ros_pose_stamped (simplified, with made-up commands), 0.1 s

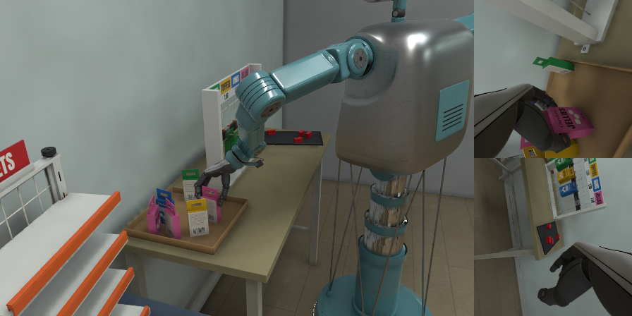R 358 -438 152, 44 -28 -85, 59 80 4, 24, tips 15 20 124, 15 74 126, 6 43 74. L 291 548 79, -18 47 -86, -93 -36 0, 54, tips 15 -11 125, 24 -80 126, 6 -81 125. Base. Camera -626 1159 703, 72 -57 -40, -63 -78 -4
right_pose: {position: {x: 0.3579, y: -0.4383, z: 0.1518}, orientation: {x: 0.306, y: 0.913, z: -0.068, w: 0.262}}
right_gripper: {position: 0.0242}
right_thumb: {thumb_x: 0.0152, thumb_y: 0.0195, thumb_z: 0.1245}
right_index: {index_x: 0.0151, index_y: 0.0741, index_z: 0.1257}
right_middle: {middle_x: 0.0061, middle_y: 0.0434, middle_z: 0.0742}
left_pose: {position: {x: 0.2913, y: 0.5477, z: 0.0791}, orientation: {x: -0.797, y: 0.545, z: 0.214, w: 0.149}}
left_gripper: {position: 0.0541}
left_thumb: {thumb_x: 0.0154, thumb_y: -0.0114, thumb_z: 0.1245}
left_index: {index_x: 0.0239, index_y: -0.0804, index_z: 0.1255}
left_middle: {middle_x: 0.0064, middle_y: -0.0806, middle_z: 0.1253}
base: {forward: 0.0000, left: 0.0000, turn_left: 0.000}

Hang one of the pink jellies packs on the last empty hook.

right_thumb: {thumb_x: 0.0157, thumb_y: 0.0191, thumb_z: 0.1244}
right_index: {index_x: 0.0151, index_y: 0.0742, index_z: 0.1256}
right_middle: {middle_x: 0.0060, middle_y: 0.0433, middle_z: 0.0742}
left_pose: {position: {x: 0.2914, y: 0.5478, z: 0.0841}, orientation: {x: -0.797, y: 0.545, z: 0.214, w: 0.149}}
left_gripper: {position: 0.0396}
left_thumb: {thumb_x: 0.0154, thumb_y: -0.0159, thumb_z: 0.1244}
left_index: {index_x: 0.0237, index_y: -0.0782, index_z: 0.1254}
left_middle: {middle_x: 0.0064, middle_y: -0.0787, middle_z: 0.1246}
